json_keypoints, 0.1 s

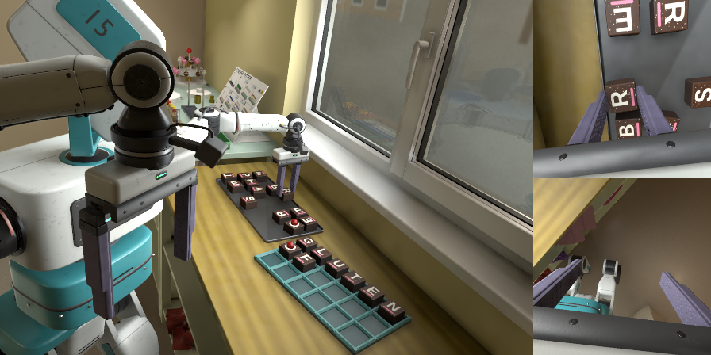R 401 -182 369, 0 0 -100, 0 -100 0, 128. L 174 747 50, 0 0 -100, -49 -87 0, 45. Base. Camera 717 -503 726, -41 81 -42, 87 49 10
{"right": {"points": [400.9, -182.5, 489.2, 400.9, -108.4, 369.2, 400.7, -256.4, 369.2]}, "left": {"points": [173.6, 747.0, 170.5, 157.8, 718.1, 50.5, 189.8, 775.2, 50.4]}, "base": [0.0, 0.0, 0.000]}

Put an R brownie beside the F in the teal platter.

{"right": {"points": [400.6, -182.8, 489.3, 400.6, -108.7, 369.4, 400.5, -256.7, 369.3]}, "left": {"points": [177.7, 742.5, 195.5, 161.8, 713.7, 75.5, 193.7, 770.6, 75.4]}, "base": [-0.1, 0.0, 0.000]}
